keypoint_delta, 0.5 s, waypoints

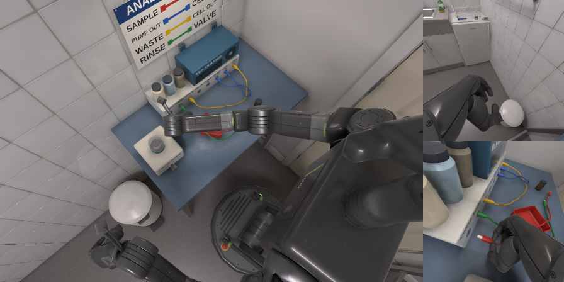R -128 930 460, -40 90 15, 76 24 61, 0, tips 17 36 107, 20 53 108, 6 45 62, -10 43 56, -22 42 51. L -296 759 12, -24 80 55, 78 -17 60, 9, tips 18 -30 107, 17 -65 108, 6 -44 74, -10 -40 66, -21 -39 60. Base. Camera 958, 1 93 38, 100 -1 0

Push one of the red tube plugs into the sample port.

R483503517509505495510505493t501506497i500495497m500500500r500500500l500500500 L500500500503500503496501497t500501500i500500500m500500500r500499500l501500499 B500500500
